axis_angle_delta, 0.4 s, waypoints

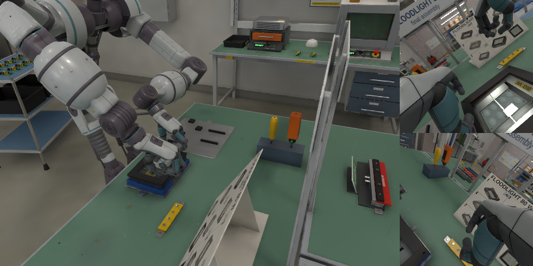R 729 -423 948, 0 1 -100, 93 38 0, 4, tips 24 41 133, 27 76 135, 9 54 93. L 608 -201 883, 19 -1 -98, -98 6 -19, 32, tips 24 -22 137, 24 -95 139, 9 -54 93. Base. Camera 1210 -995 1550, -44 73 -51, 87 50 -3

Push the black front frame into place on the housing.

right position: 0.0 0.0 0.0; thumb: 0.0 0.1 0.0; index: 0.0 0.0 0.0; middle: 0.0 0.0 0.0
left position: 0.0 0.1 -0.7; gripper: 3.3; thumb: -0.1 0.1 0.1; index: 0.0 0.0 0.0; middle: 0.0 -0.1 0.0
base: 0.0 0.0 0.0
